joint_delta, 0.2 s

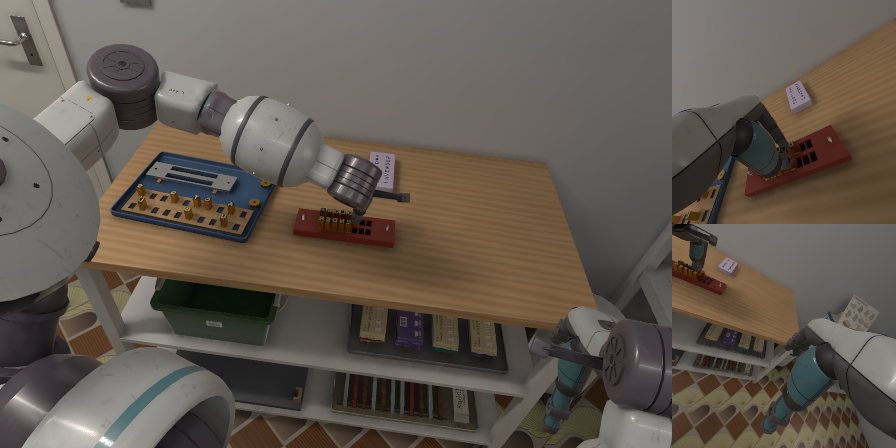R joints 15 65 64 123 81 -100 10, 469 -596 237, 0 0 -100, 100 0 0, 119, tips 21 -13 152, 30 130 154, 6 130 155. L joints 138 7 -107 92 60 -90 113, 798 -148 90, 13 4 -99, -90 -41 -13, 1, tips 22 -43 153, 24 -73 155, 9 -55 79. Torso joints 303. Base. Camera 20 -418 831, 67 27 -69, 43 -90 6

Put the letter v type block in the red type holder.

Rt500500500 L495498498497497499504499t502485495i503517494m500500500 B500500500
